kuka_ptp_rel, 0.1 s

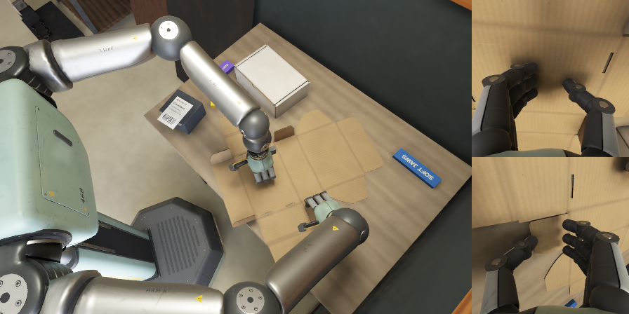R joints 87 28 -120 57 -45 34 40, 655 -199 30, -1 42 -91, 0 91 42, 37, tips 0 -28 144, 23 26 146, 0 26 146, -23 26 146. L joints 87 4 -114 74 -66 3 72, 541 -2 21, 0 0 -100, 0 100 0, 37, tips 0 28 145, 23 -26 147, 0 -27 147, -23 -27 147. Torso joints 780. Base. Camera 440 -352 967, 4 41 -91, 94 -33 -11

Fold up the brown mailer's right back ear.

R: PTP_REL {A1 -0.03, A2 -0.11, A3 0.21, A4 0.27, A5 -0.05, A6 -0.32, A7 0.25}
L: GRIP(39.9)
